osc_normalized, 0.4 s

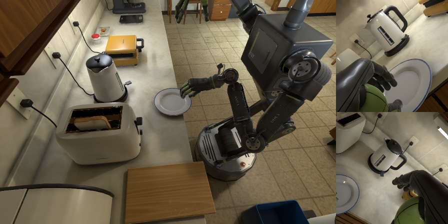R 424 -56 372, 0 0 -100, 100 0 0, 96, tips 15 -12 123, 21 106 124, 4 106 125, -13 107 122, -28 104 102. L 436 58 58, 40 -7 -91, -90 16 -41, 26, tips 16 -28 123, 21 -69 125, 4 -70 125, -13 -71 122, -28 -73 109. Camera 599 645 636, -7 -64 -77, -99 10 1

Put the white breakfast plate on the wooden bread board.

[-0.002, 0.003, 0.001, 0.000, 0.000, 0.000, -1.00, 0.000, 0.000, 0.000, 0.000, 0.000, 0.000, 0.000, 0.000, 0.000, 0.000, 0.000, 0.000, 0.000, 0.000, 0.000, -0.179, 0.045, -0.057, -0.117, -0.716, 0.106, 0.35, 0.000, 0.000, 0.000, 0.000, 0.000, 0.000, 0.000, 0.000, 0.000, 0.000, 0.000, 0.000, 0.000, 0.000, 0.000]
